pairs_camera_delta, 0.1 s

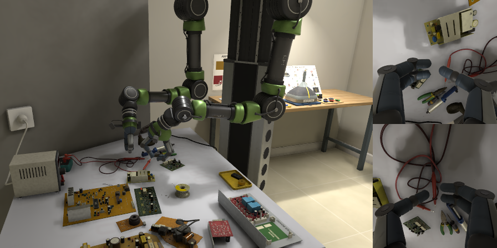R -242 118 1218, -5 97 23, -26 -24 93, 19, tips 0 -18 130, 12 17 131, -12 17 131. L -121 136 1118, -17 93 33, -96 -23 14, 14, tips 0 16 129, 12 -15 131, -12 -15 131. Base. Camera 543, 2 -95 -31

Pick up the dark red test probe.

R: position x=+3 y=+6 z=-2 rotation rx=+4.5 ry=+2.5 rz=-1.0 grip=-1 thumb thumb_x=+0 thumb_y=+0 thumb_z=+0 index index_x=+0 index_y=+0 index_z=+0 middle middle_x=+0 middle_y=-1 middle_z=+0 | L: position x=+5 y=-2 z=-7 rotation rx=+0.0 ry=-0.2 rz=+0.9 thumb thumb_x=+0 thumb_y=+0 thumb_z=+0 index index_x=+0 index_y=+0 index_z=+0 middle middle_x=+0 middle_y=+0 middle_z=+0 | base forward=+0 left=+0 turn_left=+0.0
